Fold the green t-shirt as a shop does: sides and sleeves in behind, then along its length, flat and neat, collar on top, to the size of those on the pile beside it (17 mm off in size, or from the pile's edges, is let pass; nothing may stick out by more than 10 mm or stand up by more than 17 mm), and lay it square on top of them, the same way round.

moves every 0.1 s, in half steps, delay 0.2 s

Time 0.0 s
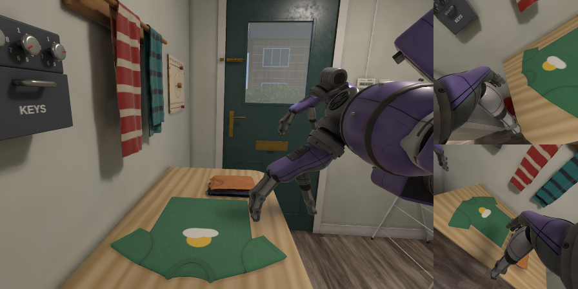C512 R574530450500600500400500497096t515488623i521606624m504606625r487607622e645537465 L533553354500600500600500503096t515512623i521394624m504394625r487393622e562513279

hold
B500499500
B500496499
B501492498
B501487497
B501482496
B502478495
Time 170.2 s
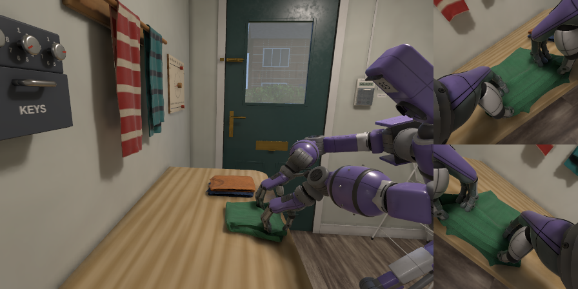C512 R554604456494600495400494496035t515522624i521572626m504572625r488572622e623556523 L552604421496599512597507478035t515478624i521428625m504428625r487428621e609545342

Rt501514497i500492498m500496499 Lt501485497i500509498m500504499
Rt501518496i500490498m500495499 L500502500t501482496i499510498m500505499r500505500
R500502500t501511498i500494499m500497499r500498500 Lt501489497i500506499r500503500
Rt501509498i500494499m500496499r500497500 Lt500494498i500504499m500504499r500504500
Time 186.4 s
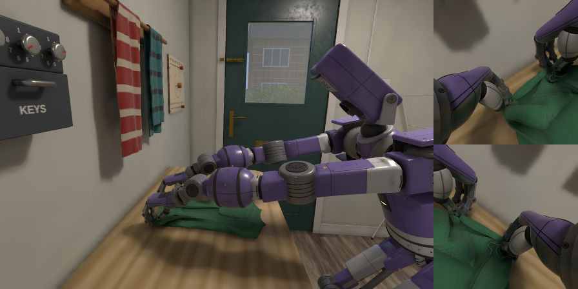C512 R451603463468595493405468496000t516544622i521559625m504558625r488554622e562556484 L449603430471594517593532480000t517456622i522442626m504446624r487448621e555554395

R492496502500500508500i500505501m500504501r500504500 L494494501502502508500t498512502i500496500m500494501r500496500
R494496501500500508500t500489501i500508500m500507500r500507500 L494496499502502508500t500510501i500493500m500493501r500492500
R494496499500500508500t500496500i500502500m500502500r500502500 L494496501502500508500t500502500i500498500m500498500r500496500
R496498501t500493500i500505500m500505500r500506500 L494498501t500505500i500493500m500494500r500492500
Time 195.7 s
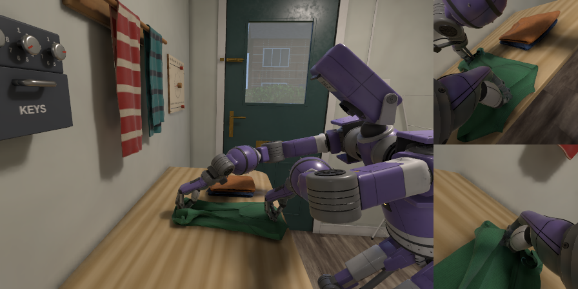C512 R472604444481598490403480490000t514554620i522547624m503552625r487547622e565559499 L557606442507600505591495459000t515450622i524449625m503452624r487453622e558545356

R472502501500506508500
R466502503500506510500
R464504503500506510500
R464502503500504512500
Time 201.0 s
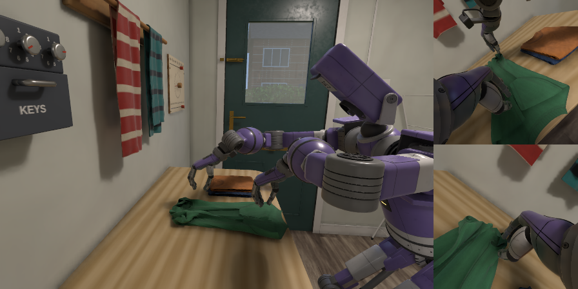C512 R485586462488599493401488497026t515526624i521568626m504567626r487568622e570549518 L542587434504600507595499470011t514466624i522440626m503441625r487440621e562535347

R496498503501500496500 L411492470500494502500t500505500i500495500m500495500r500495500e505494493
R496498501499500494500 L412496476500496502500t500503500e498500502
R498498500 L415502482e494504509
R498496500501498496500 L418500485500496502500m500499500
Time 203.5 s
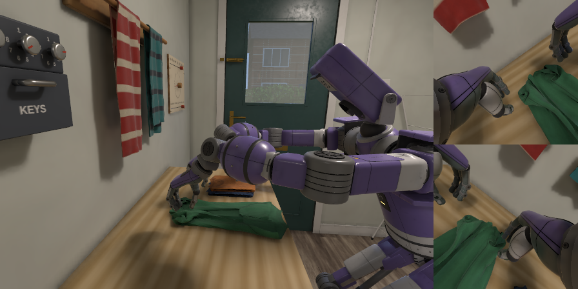C512 R482584464500600495400499496026t515526624i521568626m504567626r487568622e565546514 L475584420501600509598501479025t515473624i521433626m504433625r487432622e554537361

B526493501
hold
hold
hold
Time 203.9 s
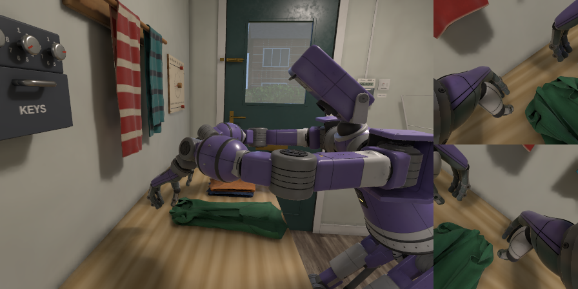C512 R466585469500600494400500496026t515526624i521568626m504567626r487568622e551546518 L459585425502600509598500480025t515473624i521433626m504433625r487432622e540537366

hold
hold
hold
hold
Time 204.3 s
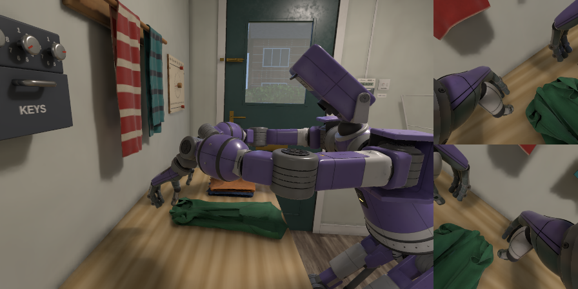C512 R467585468500600494400500496026t515526624i521568626m504567626r487568622e551546518 L460584425501600509598500480025t515473624i521433626m504433625r487432622e540537366

hold
B493500500
B478499500
B462499500
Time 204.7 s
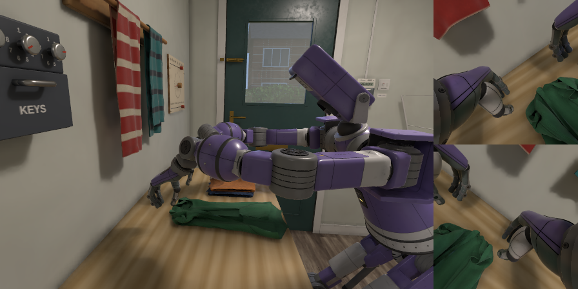C512 R467585468500600494400500496026t515526624i521568626m504567626r487568622e551546518 L460585425502600509598500480025t515473624i521433626m504433625r487432622e540537366

B452499500
B451499500
B456498500
B471499500
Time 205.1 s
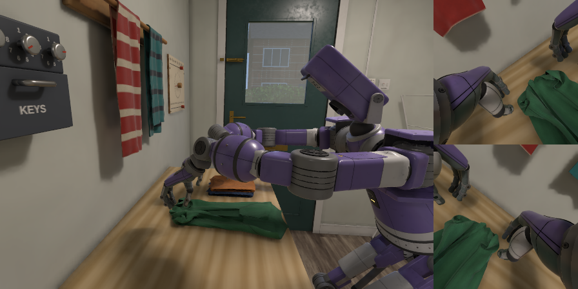C512 R480584468500600494400500496026t515526624i521568626m504567626r487568622e564546517 L474584424502600509598500480025t515473624i521433626m504433625r487432622e553537365

B488499500
hold
hold
hold
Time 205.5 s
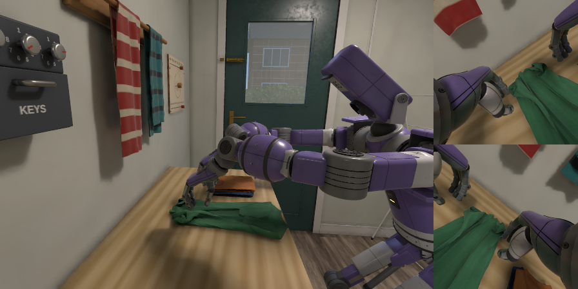C512 R495584467499600494400499496026t515526624i521568626m504567626r487568622e578546517 L488584424501600509598501480025t515473624i521433626m504433625r487432622e567537365

hold
hold
hold
hold
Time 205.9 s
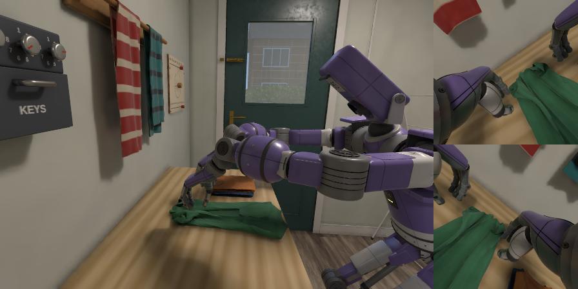C512 R493585468500600494400500496026t515526624i521568626m504567626r487568622e577546517 L486585424502600509598500480025t515473624i521433626m504433625r487432622e566537365

hold
R506500499t500499500i500501500m500502500r500501500 L506500501t500502500i500498500m500498500r500498500
R514500499t500498500i500502500r500502500 L515500501t500503500i500497500m500497500r500497500
R524500499500500502500t500497500i500503500m500503500r500503500 L527500501500500502500t500503500i500497500m500497500r500497500
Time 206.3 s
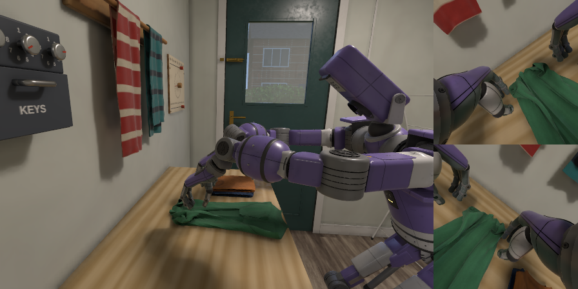C512 R493585468500600494400500496026t515526624i521568626m504567626r487568622e577546517 L486585424502600509598500480025t515473624i521433626m504433625r487432622e567537365

R536500497t500498500i500502500r500502500 L539500501t500503500i500498500m500498500r500498500
R550502495500500502500t500497500i500503500m500503500r500503500 L553500500500498502500t500503500i500498500m500497500r500497500
R558502493501502504500 L563502500499498504500i500498500m500498500r500498500
R566502494499502504500 L572504503499498504500e520492457
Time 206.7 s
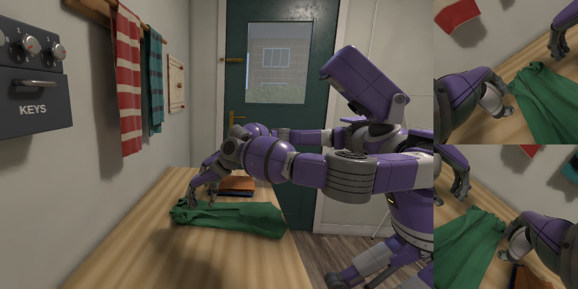C512 R498585467499600495400499496032t515524624i521570626m504570626r487571622e579547521 L492585424500600509598501480032t515476624i521430626m504430625r487429622e568537361

R574504492 L580504503500498502500
R578506493500500502500 L584506502500498502500
R582508491501500504500e525504534 L588508502501498504500
R582510491e524502532 L588510502
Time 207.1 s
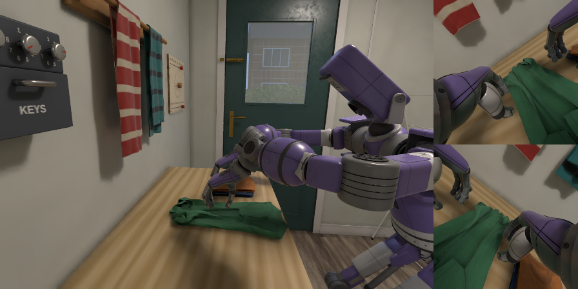C512 R511585466496600494400495497036t515522624i521572626m504572626r487573622e584549529 L506585425497600509598505481036t515478624i521428626m504428625r487427622e572536351

R580510493500502502500 L586510502498500502500
R578512493500502502500 L582514503498500502500
R572514492 L576516502e511504484
R564516494500500500500 L567518499500498500500e508500488
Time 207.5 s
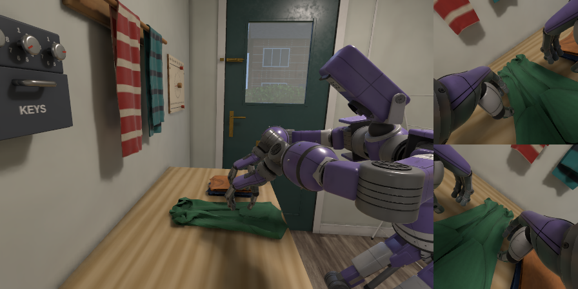C512 R528587464492600495400492498036t515522624i521572626m504572626r487573622e589550536 L525587425493599509598508482036t515479624i521428626m504428625r487427622e577538344

R556518495 L559518499
R554528496 L555526498
R548534495e511514506 L548534497
R540540496e511516506 L540540498
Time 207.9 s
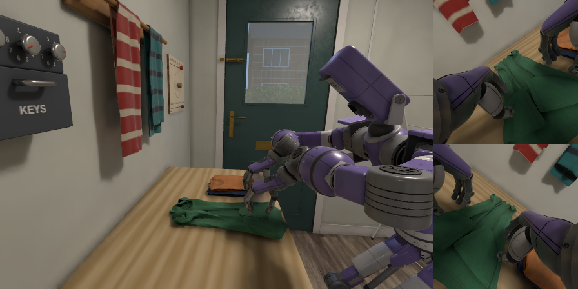C512 R542590463491599494400491498036t515522624i521572626m504572626r487573622e593553539 L539590425492599509598509483036t515479624i521428626m504428625r487427622e579539341

R532542498e511520504 L533542500
R522538498e509520502 L522540498
R512532500 L512532500
R506526499 L506526499
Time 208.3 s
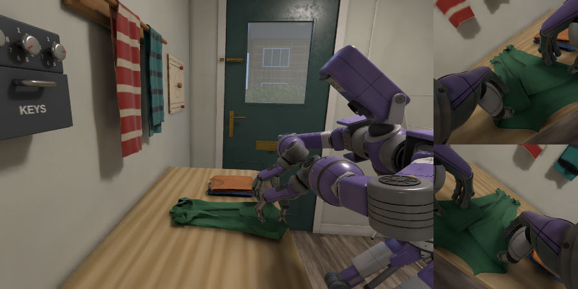C512 R551598462491599494400491498036t515522624i521572626m504572626r487573622e595557540 L548598425492599509598509483036t515479624i521428626m504428625r487427622e580544341

R502520500 L502520500
R500514500 L500514500
R500510500 L500510500
R500508500
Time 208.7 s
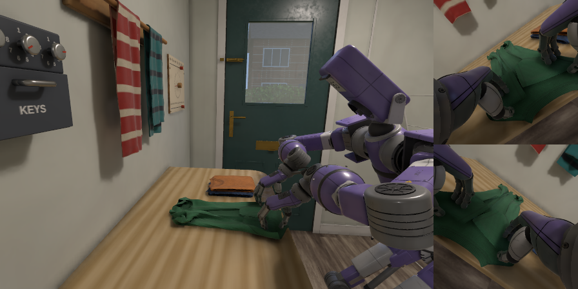C512 R553604462491599494400491498036t515522624i521572626m504572626r487573622e596560540 L550604424493599509598509483036t515479624i521428626m504428625r487427622e580547341

L500504500
L500506500
Rt500499500m500500499
Lt501501501
hold
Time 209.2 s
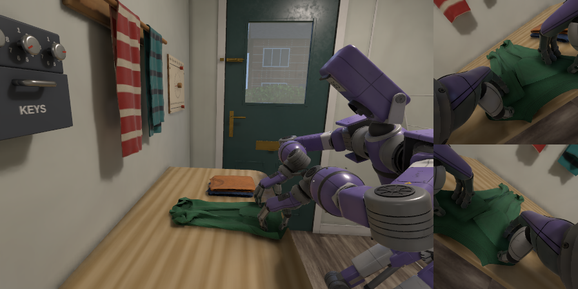C512 R553605462492599494400491498036t515522624i521572626m504572625r487573622e597561540 L550605424493599509598509483036t514478624i521428626m504428625r487427622e580548341

Rt500501500i500498499m500498500r500498500 Lt501499501i500502500m500502500r500502500
Rt500505499i500495499m500499500r500494500 Lt501494499i500505499r500506500
Rt501512498i500492499m500497500r500494500 Lt501487497i500508498m500504499r500507500
Rt502517496i500491498m500496499 Lt502485497i500508498m500504499
Rt501513497m500496499r500497500 Lt501493499i500504500r500503500
Rt500504500i500497500r500497500 Lt500500501r500503500
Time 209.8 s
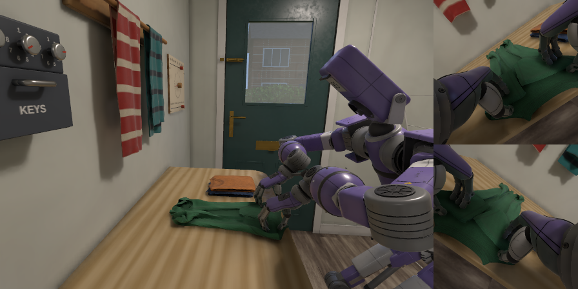C512 R553605462492599494400492498028t515526623i521568625m504571625r487568622e597561540 L550605424493599508598508483027t515473623i521433625m504430625r487432622e580548341

Rt499497502i500500501r500497500 Lt499504502i500499501r500503500
Rt499495502i500501501m500499501 Lt499504501m500501501r500502500
Rt499494502i500503501m500500501r500501500 Lt499505501i500498501r500498500
Rm500502501 Lt499505501m500501501r500497500
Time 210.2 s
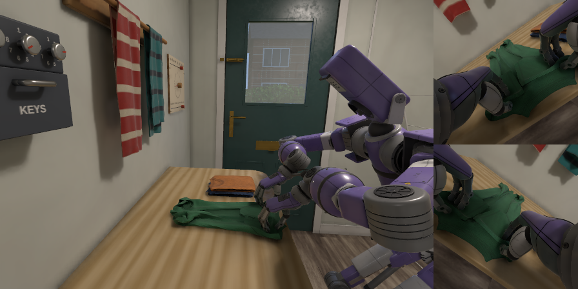C512 R553605462492599494400491498014t516536622i521562624m504567624r487564622e597561540 L550605424493599509598509483017t516466623i521436625m504432624r487436622e580548341

Rt499493502i500504501m500499501r500503500 Lt499505501r500497500
Rt500497501i500501500m500500501r500499500 Lt500503501i500501500r500501500
Rt500504499i500497499m500498499r500496500 Lt500496499i500504499m500502499r500505500
Rt501510497i500493498m500497498 Lt501489497i500507498m500504499
Rt501512497i500493499 Lt501487497i499508498m500504499
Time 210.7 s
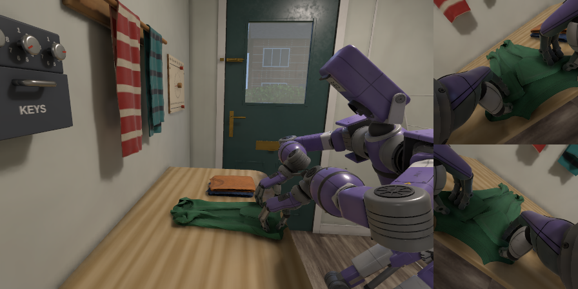C512 R553605462491599494400491498021t515531624i521566625m504567626r487566622e597561540 L550605424492599509598509483021t515470624i521435625m504433625r487434622e580548341

R500502500t501515495i500492498m500496499 Lt502483494i499510497m500506498
Rt502518492i499489496m500494498r500499500 Lt502484494i499510497m500506498r500502500
Rt502517493i499488496m500494499r500498500 Lt501485494i500510497m501506499
Rt501514494i499489496 Lt501488495i500509497r500502500
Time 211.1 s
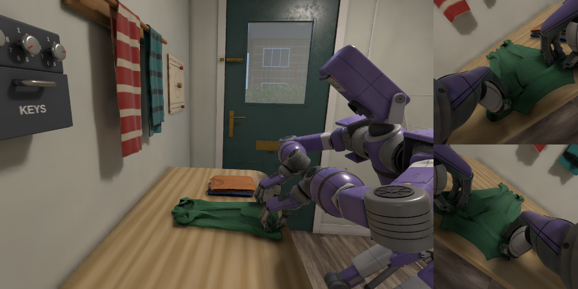C512 R553605462491599494400491498006t516541621i521560624m504564624r487562622e597561540 L550605424492599509598509483005t516459621i520442624m504436624r487439622e580548341

Rt502516493i500487496m500495499r500498500 Lt502483492i500513495m500506498r500503500
Rt502517492i500486495m500495498r500498500 Lm500506498
Rt502518492i500485495m500495498 Lt502482492i499514495m500506498
Rm501494498r500498500 Lt502481491r500501500
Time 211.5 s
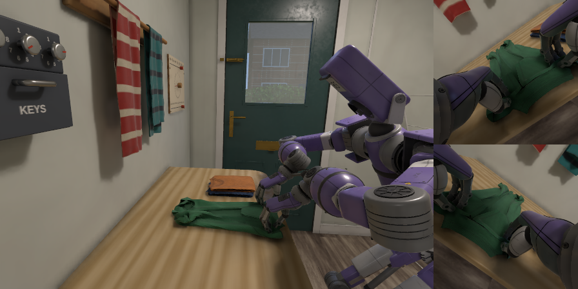C512 R553605462491599494400491498002t516544621i520560624m504561624r487560622e597561540 L550605424492599509598509483002t516457621i521442624m504439624r487441622e580548341

Li499515495m500506498r500502500
Rt502519491i499484494r500498500 Lt502480491
Rm500494498 Li499516494m500506498
Ri498484494 Lm501507498r500502500
Lt502479490
Li499517494
Rt502520491i499483494m500494498r500499500 Li499517493m500507497
L500502500t502478490r500501500
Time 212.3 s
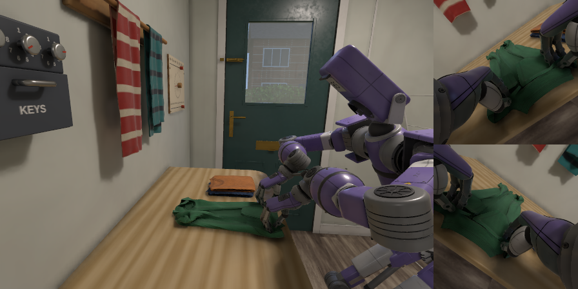C512 R553605462491599494400491498002t516544621i520560625m504560624r487557622e597561540 L550605424492599509598509483001t517458622i522442625m505442624r487445622e580548341

R500498500 L500498500i498517493r500502500
R498494500500500500500t502521490m500493498r500498500 L500494500
R496488501i500482493 L498488500t502477489m500507497
R496480501500500502500 L496480501500500502500
R494472501i500481493m501493497 L494472501501500504500i500518493
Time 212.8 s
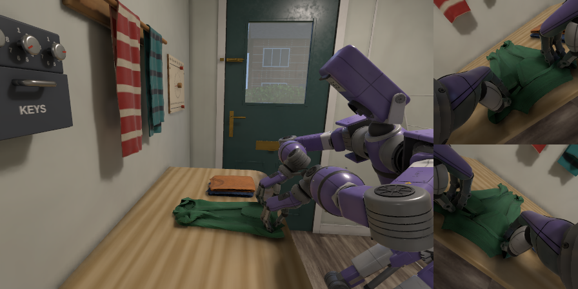C512 R553604462491599494400491498001t516544622i520560625m504559624r487555622e596561540 L550604424493599509598509483000t516457622i520442625m504442624r487447622e580548341

R490466500499500504500t503522489 L492466501501500504500
R485462499499500504500 L490462500501500504500
R484456499501500506500r500499499e489474498 L486456501499500506500e496472499
R480452500501500506500 L482452501499500506500m501507497e496470503
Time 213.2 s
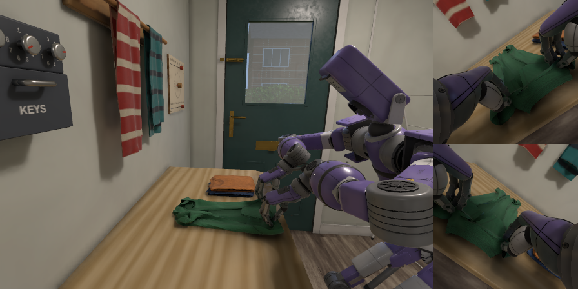C512 R551598462489599494401489498001t516543622i520560626m504558625r487555622e596559540 L548598425490599509598511483000t517457622i521442626m504442624r487447622e580545340

R474450501500500508500 L476452504501500506500e498474500
R468448502500500508500 L470448504501500508500r500501500e500476498
R464446503500500510500 L464446503502500510500i498518492e500474500
R464450503500500510500 L464448503502500512500
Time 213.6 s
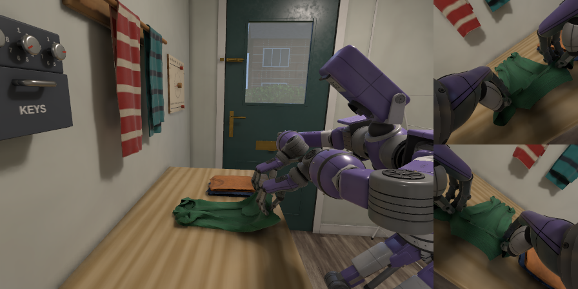C512 R546588462484599494401484498001t516543622i520560626m504558625r487554621e594553539 L544588425486599509597516483000t517457622i522442626m505443624r487447622e580540340

R462450503500500510500 L462450503502500512500t502477489
R464454501500500510500 L462456503502500510500
R465460500500500510500 L464460503502500510500
R470466502500500510500 L470466502502500510500
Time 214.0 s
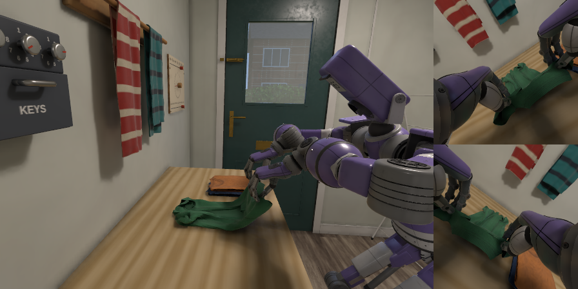C512 R538577463477597494403477498001t516543622i520560626m504559625r487554621e592549539 L536577426478597511596523484000t516457622i520442626m505443624r487448622e579535341

R476474503500500508500 L476474501501500508500
R484484503499500504500 L484482501
R492492501 L490490500500500502500
R498496500500500502500
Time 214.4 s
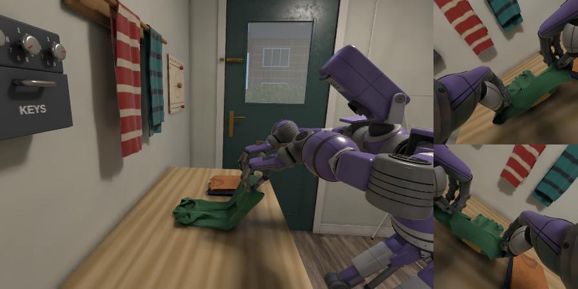C512 R532571463472596494404471498001t516544622i520560626m504559625r487554621e591546538 L530571426473596512594529484000t516457622i520442626m505443624r487448622e579533341

L500500500
hold
hold
hold
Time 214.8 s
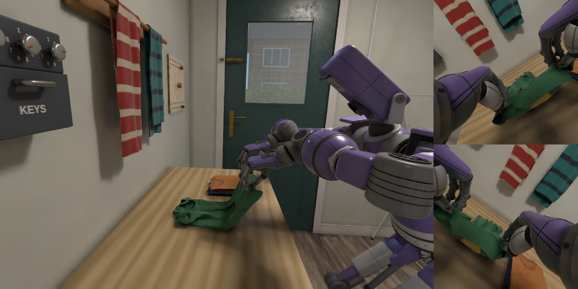C512 R531570463471595494404470498001t516544622i520560626m504559625r487554621e591546538 L529570426472595512594529484000t516457622i520442626m505443624r487448622e579533341

hold
R498498500 L498498500
R494494501500500502500 L494494499500500502500
R490488500499500504500 L490488500501500504500
R484482501499500506500 L486482501501500506500e500486502
R480474502500500508500 L480474502501500508500
R476470503500500510500e498484498 L476470501502500510500
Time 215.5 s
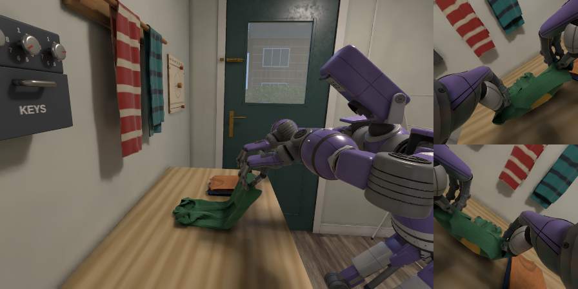C512 R530569463469595494405469498001t516544622i520560626m504559625r487554621e591546538 L528569426471595512594530484000t516457622i520442626m505443624r487448622e579533341

R470464502500500510500 L470464502502500512500
R466460502500500512500 L466460502503500514500
R464456503499500515500 L464456503503500514500
R460452502499500516500 L460450502503500516500
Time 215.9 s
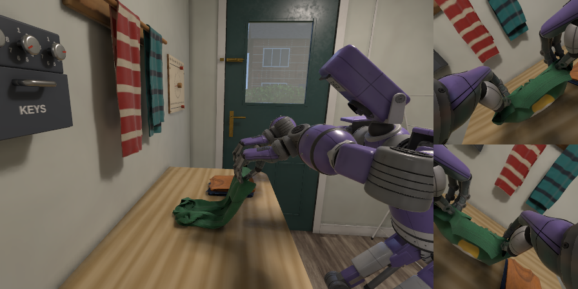C512 R525562463463593494407463498001t516544622i520560626m504559625r487554621e590543537 L522562427465593513592537484000t516457622i520442626m505442624r487448622e579530342

R454444503499500518500 L456444502503500518500
R452442503499500518500 L452444503503500518500
R452440505499500518500e490480490 L450442503503500518500e492482512
R450438503499500518500e490480488 L448438504503500518500
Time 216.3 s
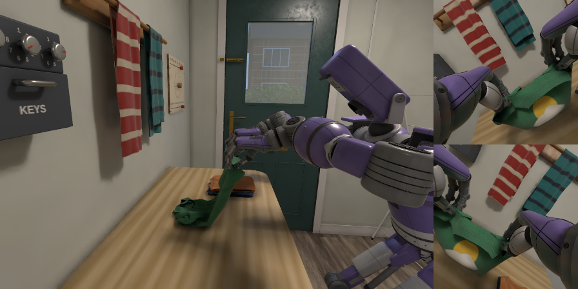C512 R516552464453588494412453498001t516544622i520560626m504559625r487554621e588541535 L513552427455588515587547485000t516457622i520442626m505442624r487448622e578528343

R448436504499500518500e489480486 L448436504503500518500
R446436504499500518500 L447434502503500518500
R446436504499500518500 L447436502503500518500
R446436504499500518500i500480492 L446436504503500518500i500519492
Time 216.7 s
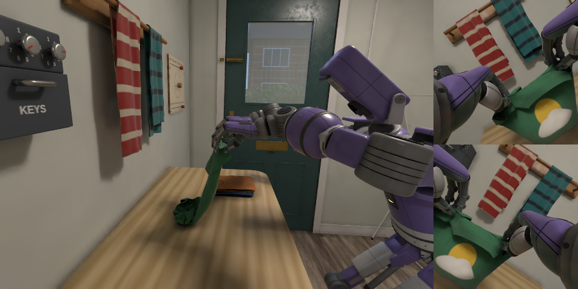C512 R504539465442581493418442498000t516544622i520560626m504559625r487554621e586537533 L502539428445582517581558486000t516457622i520442626m505442624r487448622e577525347

R448436504499500516500 L446436504503500518500
R448438504499500516500 L448436504503500518500
R452440503499500516500e487478476 L452440503503500516500e491482526
R452442503499500515500 L453442501503500516500
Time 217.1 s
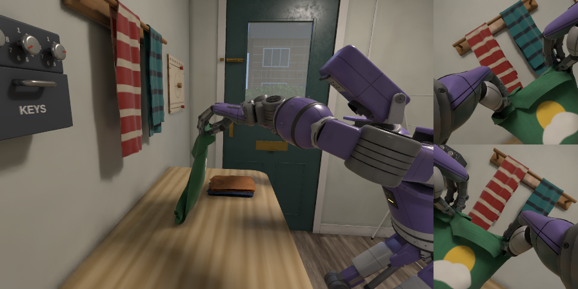C512 R493525466433574493426433498000t516544622i520561626m504559625r487554621e583533528 L490525429435574518573567487000t516457622i519441626m505442624r487448622e574523351

R456446504499500515500 L456448502503500514500
R460450504500500512500 L458452504502500512500
R464456503500500512500 L462454503502498510500
R466458502500502510500 L466456502502498510500
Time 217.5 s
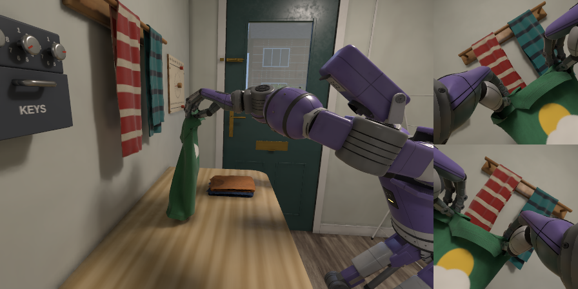C512 R482512466426567493433426499000t517545622i521561626m504559625r487554621e580529522 L480513430428567520566574488000t516456622i519441626m505442625r487448622e572520357

R470464502500502508500t502521490 L472462501502500510500m500508497
R474468501500500508500 L476470501501500508500
R478474502m500492496 L478476500501500506500
R484478501499500506500 L482480501501500506500
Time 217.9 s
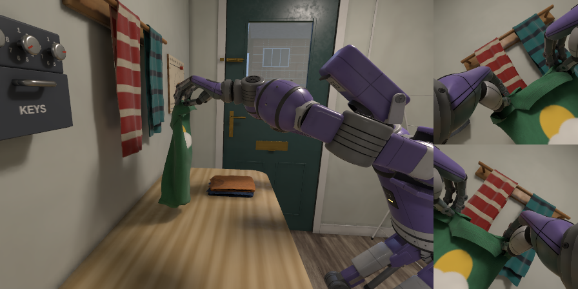C512 R475503467422562493438422499000t517545622i521561626m504559625r487554621e578526517 L472503430424562520561579490000t516456622i519441626m505442625r487448622e570517363

R490486502 L490486500
R494492499 L494490501
hold
hold
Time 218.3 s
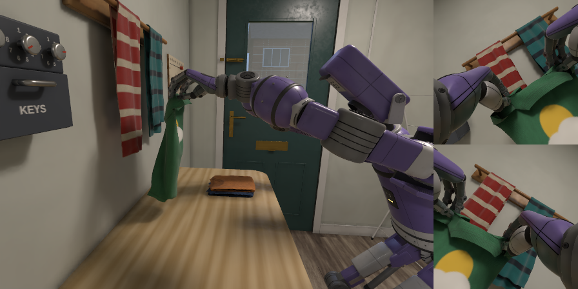C512 R471499467420559493441419499000t516545622i521561626m503559625r487554621e577524514 L468499430422559521558581490000t516456622i519441626m505442625r487448622e570517367

hold
hold
hold
hold
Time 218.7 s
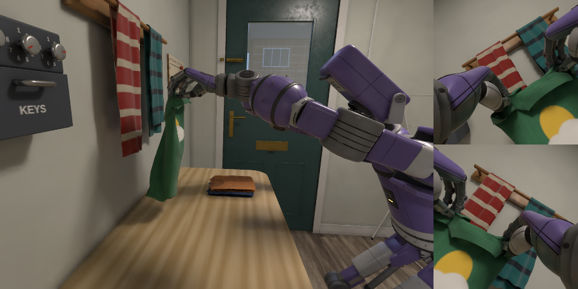C512 R471498467419559493441419499000t516545622i521561626m503559625r487554621e576524513 L468498431422559521558581490000t516456622i519441626m505442625r487448622e570516367

hold
hold
hold
hold
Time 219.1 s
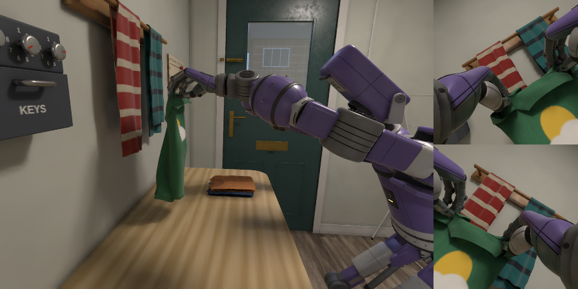C512 R471498467419559493441419499000t516545622i521561626m503559625r487554621e576524513 L468498430422559521558581490000t516456622i519441626m505442625r487448622e570516367

hold
hold
hold
hold
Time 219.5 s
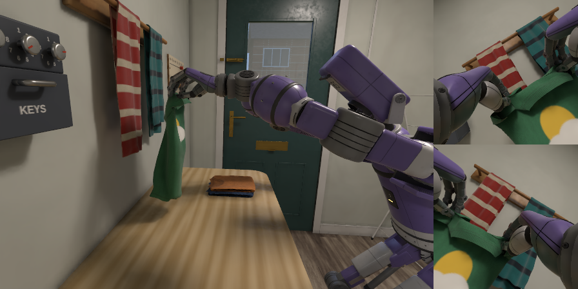C512 R471498467419559493441419499000t516545622i521561626m503559625r487554621e576524513 L468498430422559521558581490000t516456622i519441626m505442625r487448622e570516367

hold
hold
hold
hold
